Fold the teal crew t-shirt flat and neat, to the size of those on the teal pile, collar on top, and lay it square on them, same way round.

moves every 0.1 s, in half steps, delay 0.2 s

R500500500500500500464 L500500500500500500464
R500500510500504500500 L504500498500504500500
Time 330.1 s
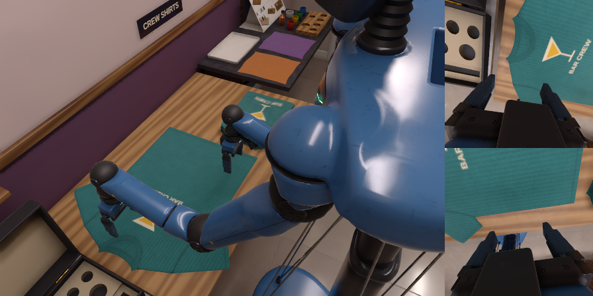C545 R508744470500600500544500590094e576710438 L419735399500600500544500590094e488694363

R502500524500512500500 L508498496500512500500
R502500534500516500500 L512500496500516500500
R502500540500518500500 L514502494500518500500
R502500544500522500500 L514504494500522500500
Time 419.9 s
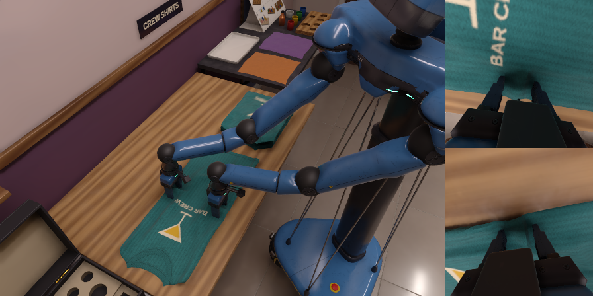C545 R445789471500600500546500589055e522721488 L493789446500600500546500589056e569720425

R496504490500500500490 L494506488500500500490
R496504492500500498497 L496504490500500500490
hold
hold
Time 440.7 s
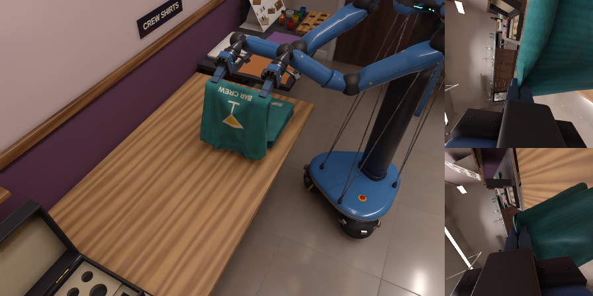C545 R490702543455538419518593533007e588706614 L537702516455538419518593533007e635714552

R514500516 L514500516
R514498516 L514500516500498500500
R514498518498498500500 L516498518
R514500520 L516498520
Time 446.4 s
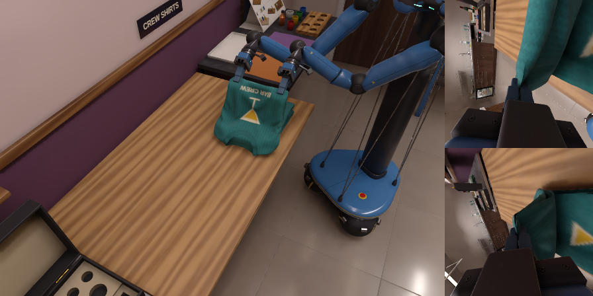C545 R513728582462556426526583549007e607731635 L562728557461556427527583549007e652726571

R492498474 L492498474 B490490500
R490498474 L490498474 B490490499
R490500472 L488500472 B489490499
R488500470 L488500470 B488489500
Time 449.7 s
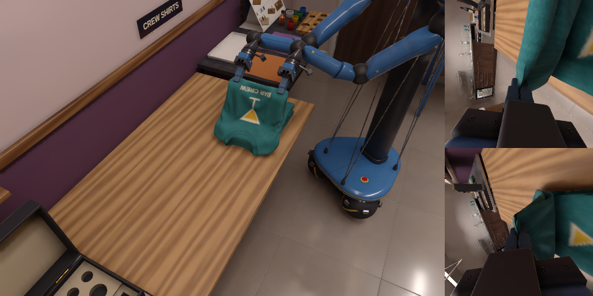C545 R514730584461556427526583549007e610718652 L562729559461556427526583549007e659725588

R510516516 L510516516502500500500
R510516518502500498500 L510516518504500498500
R510516520504500500500 L510516520
R510518520504500500500 L510518520502500498500
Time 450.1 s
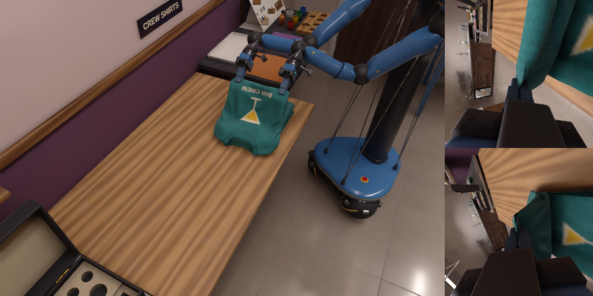C545 R516733588462557427527582550007e611721653 L564733562461557427527582550007e660726589

R512520520502500498500 L512520520502500498500
R512520522502500498500 L512520522504500498500
R512522524504500498500 L512520524
R512520524 L512522524504500498500
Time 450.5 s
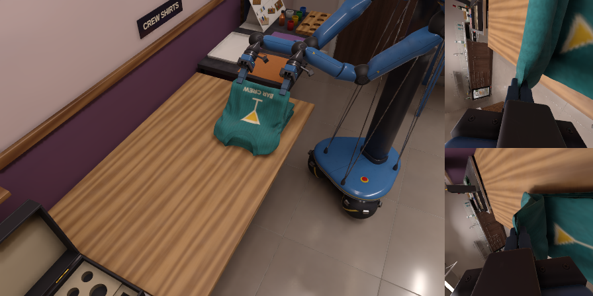C545 R518737592462559429528581552007e614724655 L566737567462559429528581552007e662728591

R512522524502500498500 L514522524
R514524524504498498500 L514522524504498498500
R514522524 L514524524
R514524526504500498500 L514524526504500498500
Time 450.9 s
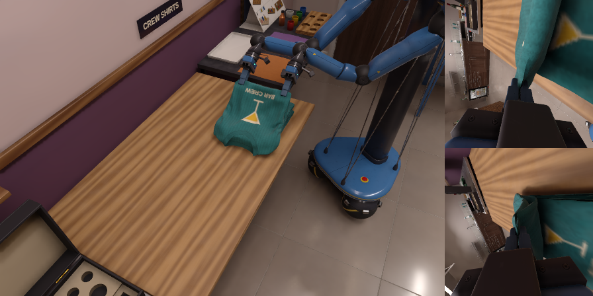C545 R521742597463561430529579554007e617728658 L569742572463561430529579554007e664729593

R514524526 L514524526
R514524526504500498500 L514524526504500498500
R512524524504500498500 L514524526504500498500
R512524524504500498500 L514524524504500498500
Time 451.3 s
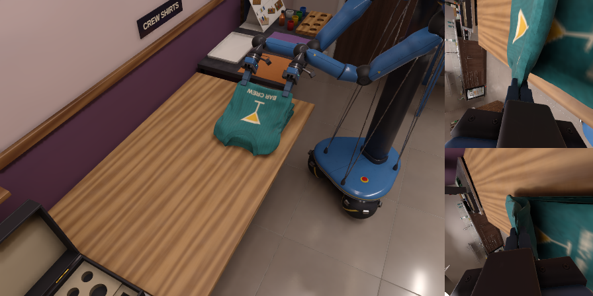C545 R524748603464563431529578556007e620731661 L572747577464563431529578556007e667731594

R514524524504500498500 L514524524504500498500
R514522524504500498500 L512522524504500498500
R514522524504500498500 L512522524504500498500
R512520524504500498500 L512522524504500498500
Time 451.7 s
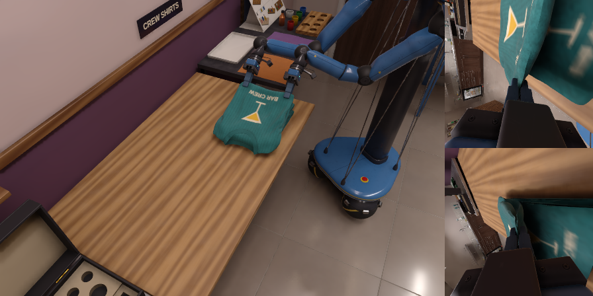C545 R526753608465566433530576558007e623734663 L575753583465566433531575558007e669732596

R512522522504500498500 L512522522504500498500
R512522522 L512520522
R512520522502500498500 L512520522504500498500
R512518520504500498500 L512518520
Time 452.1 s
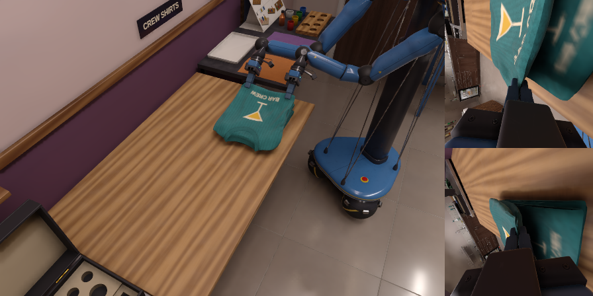C545 R529758613466568435531573560007e626736665 L577758588466568435532573560007e670733597

R510516520 L512518520
R510514518502500498500 L512516520502500500500
R510514518502500498500 L510514518504500498500
R510514518 L508512516
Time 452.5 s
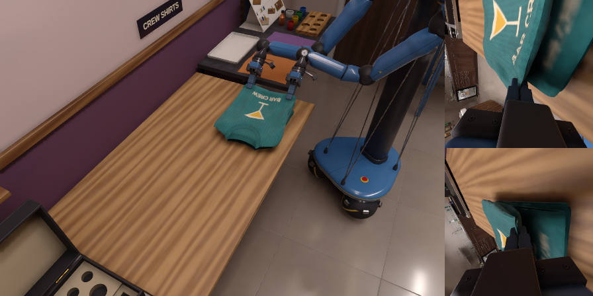C545 R531762618466569436532572561007e629738667 L580763593467569436532572561007e672734599

R510512516502500500500 L508512516
R508510514 L508510516
R506510512 L508508512502500500500
R504506508 L506504508
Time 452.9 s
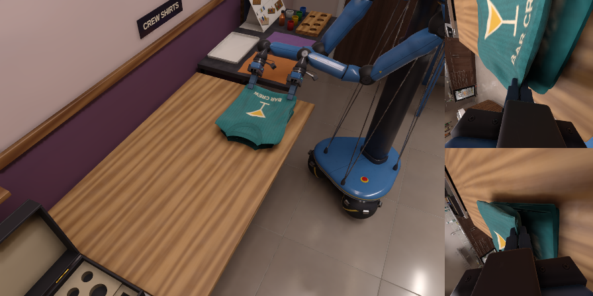C545 R534766622467570437533571562007e631740668 L582766596467570437533571562007e673734600

hold
L500500500
hold
hold
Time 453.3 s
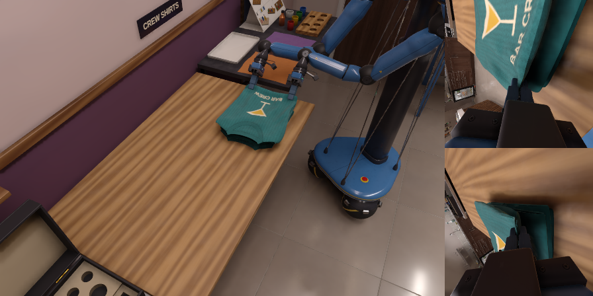C545 R534767623467570437533571562007e632740669 L583767598467571437533571563007e674734600

hold
R502500504 L502500504
R504502508 L502504506
R504504510 L502506508498502500500
R504506512500502500500 L504506510
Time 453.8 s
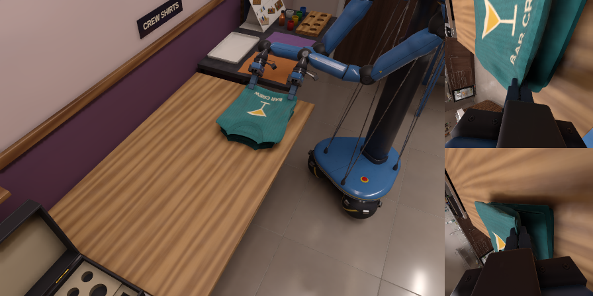C545 R534767624467570437533571562007e632740669 L583767598467571437533571563007e674734600

R506508512498502500500 L504506510
R506508512 L504506512500502502500
R504508512498502502500 L504506512498502502500
R504506510 L504508510
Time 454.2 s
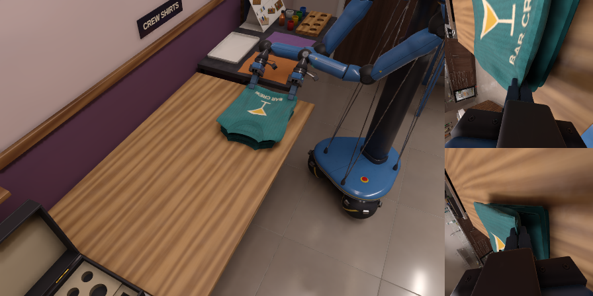C545 R535769626466570437533572562007e634741670 L583769600467570437533571562007e674734601

R504506510498500502500 L504506508498500502500
R504506510496500502500 L504506506496500502500
R504506508 L502506506
R504504506 L502502506498502500500
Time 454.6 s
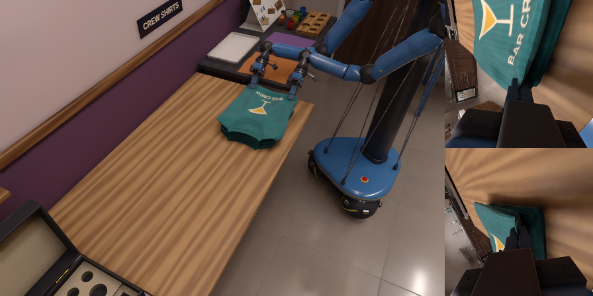C545 R536770628465568436532573560007e636743671 L584770602465568436532573560007e675735602

hold
R502500500500500500500
R500498500
hold
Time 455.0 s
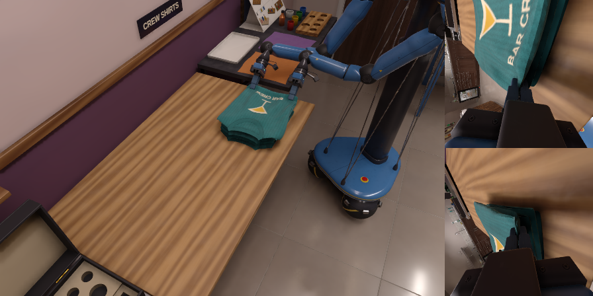C545 R537771630464567435532574559007e637743672 L584771603464567435533574558007e675735603

hold
hold
hold
R500500500500500500521 L500500500500500500520
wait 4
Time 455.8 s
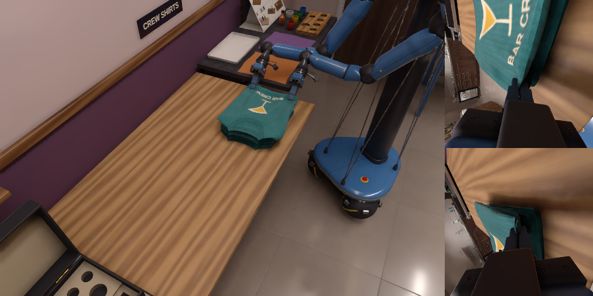C545 R537771630464567435532574559014e637743672 L584771603464567435533574558007e675735603

hold
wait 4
R502498502 L502500502
R506498508 L506498508
R508498512 L508498512502500500500
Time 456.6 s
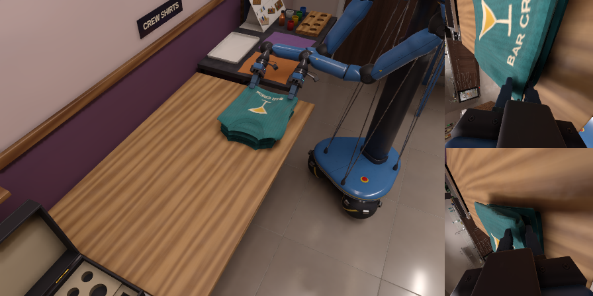C545 R537771630464567435532574559028e637743672 L584771603464567435533574559027e675735603

R508496514502500500500 L508496514
R506496516 L506496514
R506496516502500498500 L506496514502500498500
R508496514504500496500 L508496514504500498500
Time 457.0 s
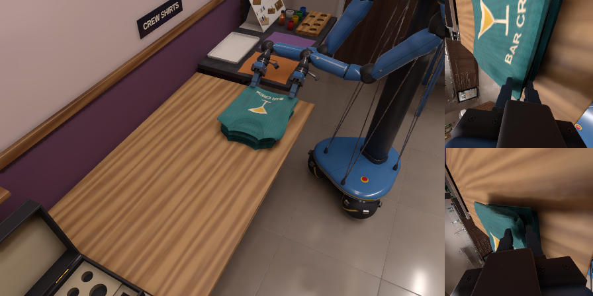C545 R538771632464568436532574560028e638744673 L586771606464568436533574559027e676735604

R508494514506500496500 L508494516506500498500
R508492514506500498500 L508492516506500496500
R508492514506500498500 L506492516506500496500
R506492512506500496500 L506490512506500496500
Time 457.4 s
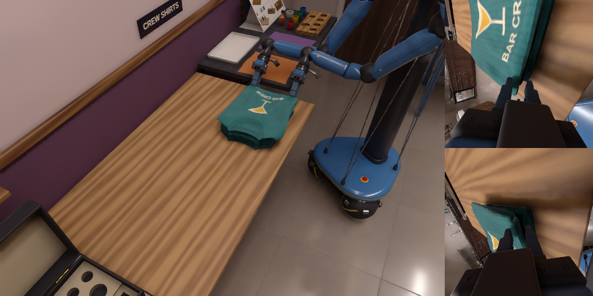C545 R540770636466571438534571562028e638744673 L588770609465570438534571562027e676735605

R504490510506500496500 L504488508508500496500
R502486506506500496500 L502488504508498498500
R500484502506500496500 L502486500506498498500
R500482498506500496500 L500480500506500496500
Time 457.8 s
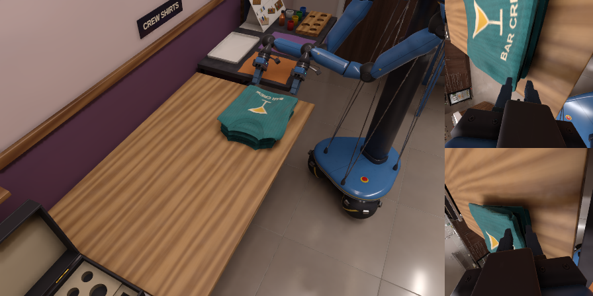C545 R541768638468574441536567565028e638744674 L589767612467575442536567565027e676734605

R500478498506500496500 L500478498506500496500
R500476498506500496500 L500478498506500496500
R500476496508500498500 L500476498506500496500
R500474496506500498500 L498474496504500498500
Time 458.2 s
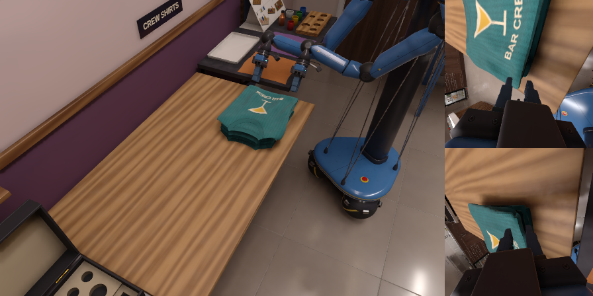C545 R541763638470578445538563568028e635742673 L589763612470578445537563569027e674733605

R500476496504500496500 L498476496504500498500
R498476494504500498500 L498476494504500498500
R496474492 L498474492
R496474490 L496474490
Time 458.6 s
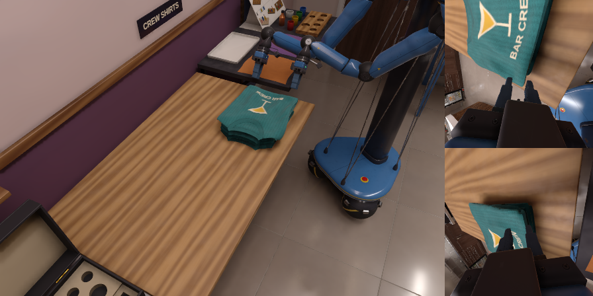C545 R541758637471581448539559570028e632741672 L588758611471581448539559571027e673732604

R496476490 L494474490
R494476488 L494476488
R492476486 L494476484
R492476484 L492476482
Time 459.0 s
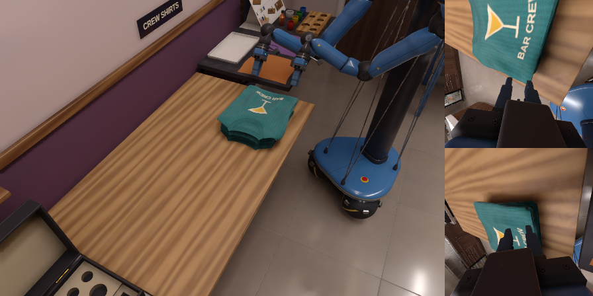C545 R540752635471581449539559571028e629739671 L587752609471581449539559571027e671731604

R492476482 L492476484
R492476482 L492478484
R492478482 L492478480
R492478480 L492478480
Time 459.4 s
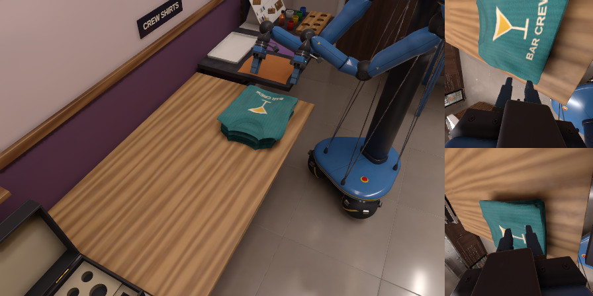C545 R538747631471581449539559571028e626736669 L585747605471581449539559571027e669730603

R492480480 L492480482
R492480480 L490480480
R492480480 L490480480
R492482482 L492482482
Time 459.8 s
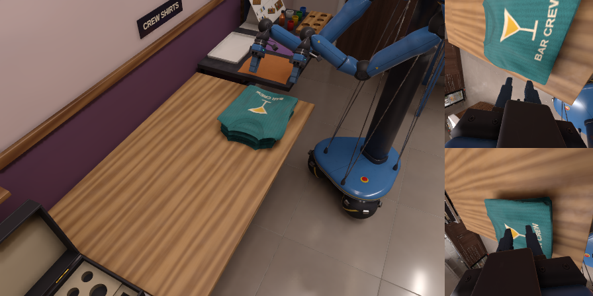C545 R536743627471581449539559571028e622734667 L583743601471581449539559571027e667729602

R490482482 L492484482
R492482482 L492484482
R492484484 L494484484
R492486486 L494486484
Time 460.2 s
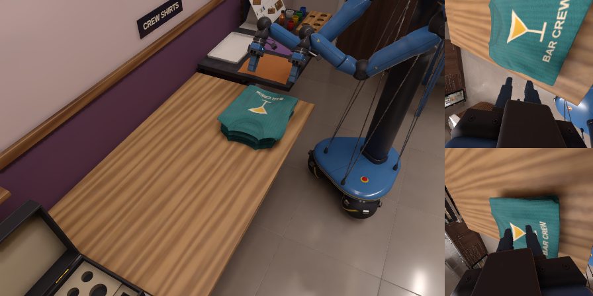C545 R534739623471581449539559571028e619731665 L581739597471581449539559571027e665727600

R494488486 L494488486
R496490490 L494490490
hold
hold
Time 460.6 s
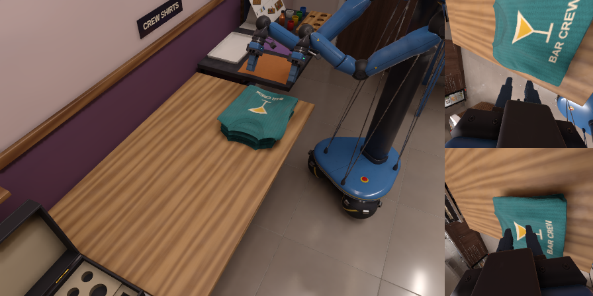C545 R532736620471581449539559571028e617729663 L580736593471581449539559571027e663726599

R502500500
hold
B501501499
B503505496
B506511491
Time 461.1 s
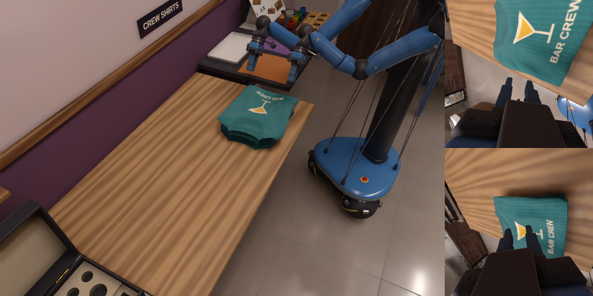C545 R532736619471581449539559571028e617728663 L580736593471581449539559571027e662726599

B509517486
B512522482
B515527477
B518532473
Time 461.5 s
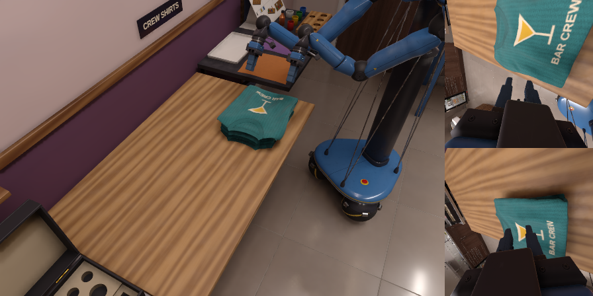C545 R531736620470581449541559569028e617728660 L578736592470581449541559569027e661726595

B521536469
L500500498 B524540465
B527545461
B529549458
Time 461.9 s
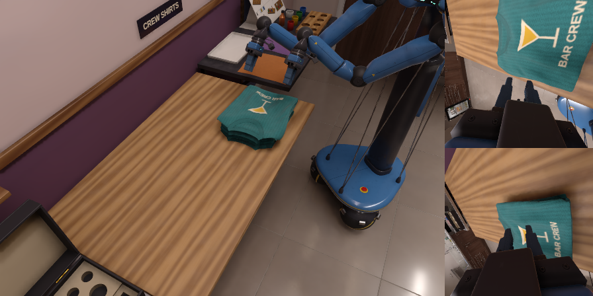C545 R529736619465581452547559565028e618728653 L573736587465581452547559566027e657726584

B530551456
B532554453
B534556451
B535559449
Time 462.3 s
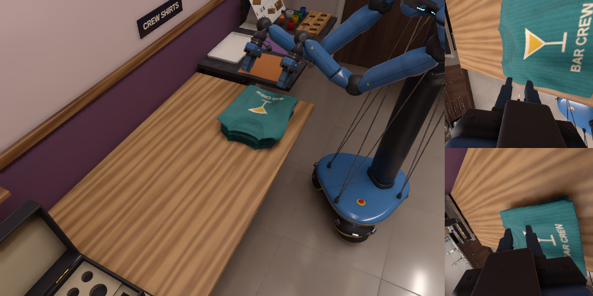C545 R525736619459581458556559559028e618728641 L565736581459581457555559559027e648726568

B536559449
B537560448
B537561447
B537561447
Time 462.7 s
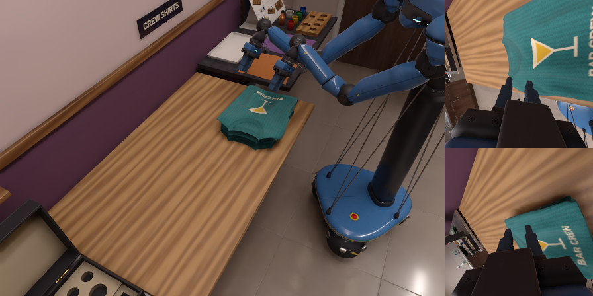C545 R521736619453581464564559549028e616728626 L554736576453581464564559549027e634726550

B537560448
B535559449
B534557450
B533555452
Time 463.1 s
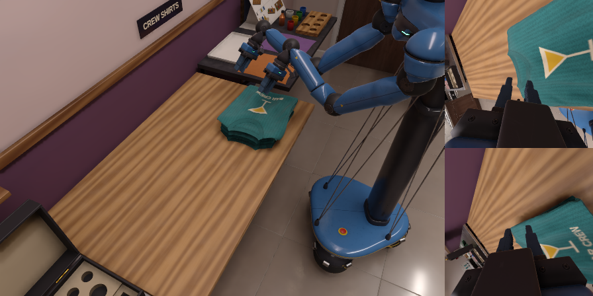C545 R517736620448581473571559538028e612728612 L542736572448581472571559538027e617726533

B532553455
B530550457
B528547459
B525543463
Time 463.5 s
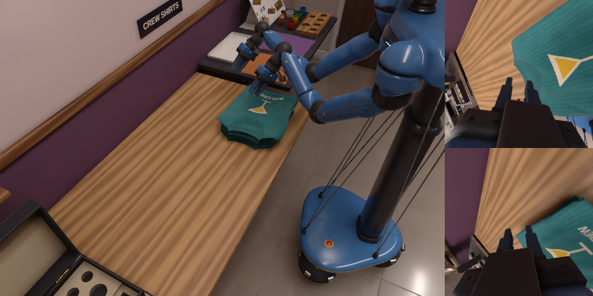C545 R513736622444581481576559527028e606728599 L531736570445581480576559527027e599726521

B522539467
B519534471
B517529474
B514524479
